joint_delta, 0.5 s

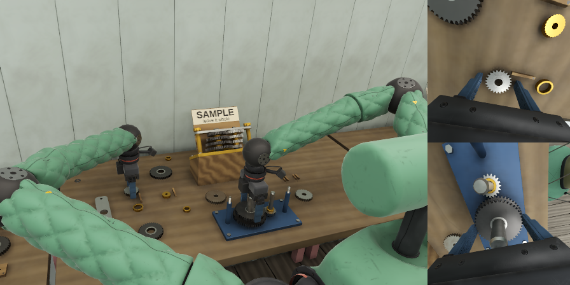R joints 115 26 -109 124 -75 72 2, 560 34 55, 0 0 -100, -100 0 0, 95. L joints 112 53 -119 96 102 -77 -51, 820 381 15, 0 0 -100, -100 0 0, 69. Torso joints 486. Base. Camera -244 483 768, 83 -32 -47, -33 -94 6

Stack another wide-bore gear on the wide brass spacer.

R497501502500497501501514 L499500501499501500499460 B500500500
